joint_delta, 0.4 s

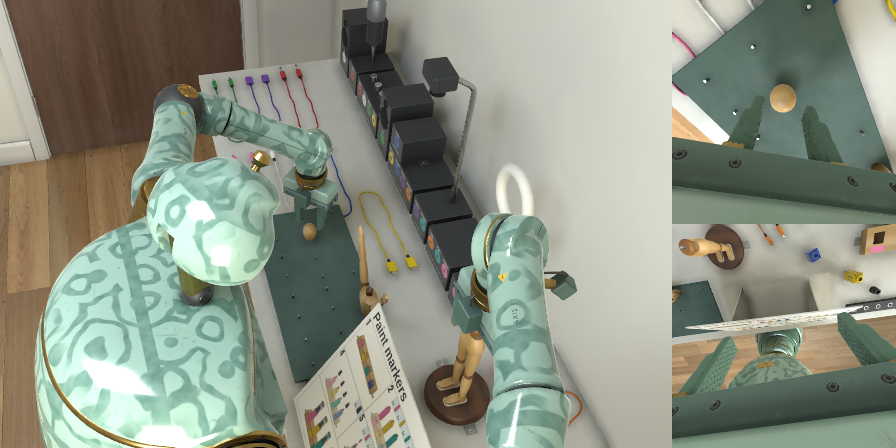R joints 136 33 -101 103 -94 115 -150, 411 -131 455, 0 0 -100, 0 -100 0, 110. L joints 73 80 -95 90 105 -72 -108, 392 521 71, 0 0 -100, 65 -76 0, 42. Torso joints 338. Base. Camera 1 -618 1322, 26 64 -72, 94 -33 4

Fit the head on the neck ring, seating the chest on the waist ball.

R501500500500500501500500 L523477430470493558477500 B500500500
